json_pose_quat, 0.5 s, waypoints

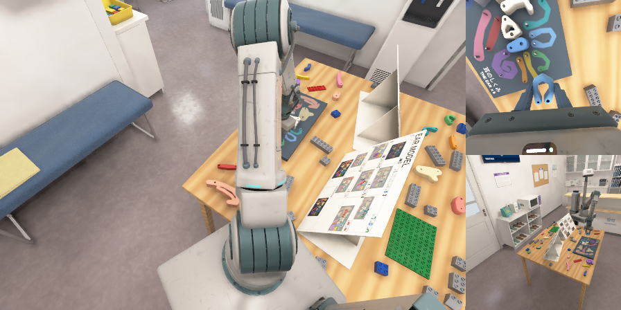R 395 -348 93, -1 0 -100, -99 -16 1, 41. Base. Head -32 54. Camera -15 112 793, 49 -31 -81, -53 -85 0
{"arm": {"position": [0.395, -0.348, 0.093], "rotation": [0.002, 0.761, -0.649, -0.002], "gripper": 0.041}, "base": [0.000, 0.000, 0.000], "head": [-0.560, 0.951]}

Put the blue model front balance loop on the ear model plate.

{"arm": {"position": [0.398, -0.395, 0.093], "rotation": [0.005, 0.429, -0.903, 0.000], "gripper": 0.031}, "head": [-0.558, 0.951]}
